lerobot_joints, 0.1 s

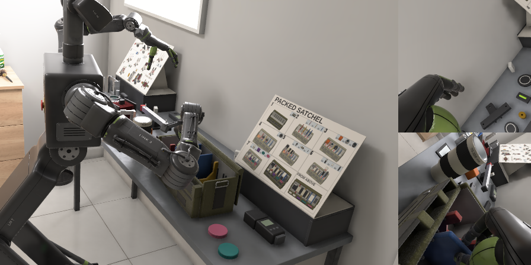R joints 60 31 -64 111 71 -65 -35, 440 2 145, 34 5 -94, -14 99 0, 0, tips 15 36 124, 17 54 126, 7 43 68, -10 40 60, -21 40 55. L joints 16 105 8 120 96 -59 26, 420 355 372, 17 -2 -99, -97 17 -17, 96, tips 15 12 123, 21 -106 124, 4 -106 125, -13 -107 122, -28 -104 102. Torso joints 431. Base. Camera -80 -1362 814, 35 85 -38, 93 -34 12
{"right_j1.pos": 59.8, "right_j2.pos": 31.3, "right_j3.pos": -63.7, "right_j4.pos": 110.5, "right_j5.pos": 70.9, "right_j6.pos": -65.4, "right_j7.pos": -34.9, "right_grip.pos": 0, "right_thumb_x.pos": 15.2, "right_thumb_y.pos": 35.5, "right_thumb_z.pos": 124.1, "right_index_x.pos": 16.5, "right_index_y.pos": 54.2, "right_index_z.pos": 125.8, "right_middle_x.pos": 6.5, "right_middle_y.pos": 43.3, "right_middle_z.pos": 67.9, "right_ring_x.pos": -10.0, "right_ring_y.pos": 40.0, "right_ring_z.pos": 60.3, "right_little_x.pos": -21.3, "right_little_y.pos": 39.9, "right_little_z.pos": 54.6, "left_j1.pos": 15.6, "left_j2.pos": 105.0, "left_j3.pos": 7.9, "left_j4.pos": 120.5, "left_j5.pos": 95.6, "left_j6.pos": -59.5, "left_j7.pos": 25.7, "left_grip.pos": 100, "left_thumb_x.pos": 15.0, "left_thumb_y.pos": 12.0, "left_thumb_z.pos": 123.1, "left_index_x.pos": 21.1, "left_index_y.pos": -105.7, "left_index_z.pos": 124.2, "left_middle_x.pos": 4.0, "left_middle_y.pos": -106.2, "left_middle_z.pos": 125.3, "left_ring_x.pos": -12.6, "left_ring_y.pos": -106.9, "left_ring_z.pos": 121.5, "left_little_x.pos": -28.2, "left_little_y.pos": -104.4, "left_little_z.pos": 102.2, "t1.pos": 431.4, "forward.pos": 0.0, "left.pos": 0.0, "turn_left.pos": 0.0}

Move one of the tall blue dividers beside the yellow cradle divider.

{"right_j1.pos": 60.5, "right_j2.pos": 31.4, "right_j3.pos": -63.3, "right_j4.pos": 110.9, "right_j5.pos": 71.5, "right_j6.pos": -66.2, "right_j7.pos": -34.5, "right_grip.pos": 0, "right_thumb_x.pos": 17.9, "right_thumb_y.pos": 60.4, "right_thumb_z.pos": 113.5, "right_index_x.pos": 21.1, "right_index_y.pos": 28.6, "right_index_z.pos": 113.0, "right_middle_x.pos": 6.5, "right_middle_y.pos": 43.3, "right_middle_z.pos": 64.9, "right_ring_x.pos": -10.0, "right_ring_y.pos": 41.0, "right_ring_z.pos": 57.3, "right_little_x.pos": -21.3, "right_little_y.pos": 40.9, "right_little_z.pos": 52.6, "left_j1.pos": 15.7, "left_j2.pos": 105.0, "left_j3.pos": 7.9, "left_j4.pos": 120.5, "left_j5.pos": 95.6, "left_j6.pos": -59.5, "left_j7.pos": 25.7, "left_grip.pos": 100, "left_thumb_x.pos": 15.0, "left_thumb_y.pos": 12.0, "left_thumb_z.pos": 123.1, "left_index_x.pos": 21.1, "left_index_y.pos": -105.6, "left_index_z.pos": 124.2, "left_middle_x.pos": 4.0, "left_middle_y.pos": -106.2, "left_middle_z.pos": 125.3, "left_ring_x.pos": -12.6, "left_ring_y.pos": -106.9, "left_ring_z.pos": 121.5, "left_little_x.pos": -28.1, "left_little_y.pos": -104.4, "left_little_z.pos": 102.2, "t1.pos": 431.4, "forward.pos": 0.0, "left.pos": 0.0, "turn_left.pos": 0.0}
